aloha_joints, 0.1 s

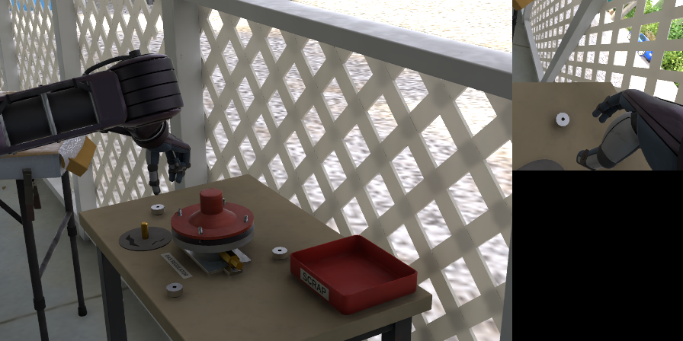R joints 105 38 -118 105 60 -48 67, 550 -93 80, 0 0 -100, 96 27 0, 50, tips 13 8 105, 20 71 105, 6 71 105, -8 34 55, -18 33 50. Torso joints 626. Base. Camera -300 -1114 613, 68 64 -36, 67 -74 -3
[1.827, 0.670, -2.060, 1.840, 1.050, -0.846, 1.165, 0.62, 0.013, 0.008, 0.105, 0.020, 0.071, 0.105, 0.006, 0.071, 0.105, -0.008, 0.034, 0.055, -0.018, 0.033, 0.050, 0.626, 0.000, 0.000, 0.000]

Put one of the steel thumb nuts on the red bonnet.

[1.766, 0.581, -2.075, 1.742, 1.071, -0.718, 1.036, 0.61, 0.013, 0.008, 0.105, 0.020, 0.071, 0.105, 0.006, 0.071, 0.105, -0.008, 0.034, 0.055, -0.018, 0.033, 0.050, 0.626, 0.000, 0.000, 0.000]
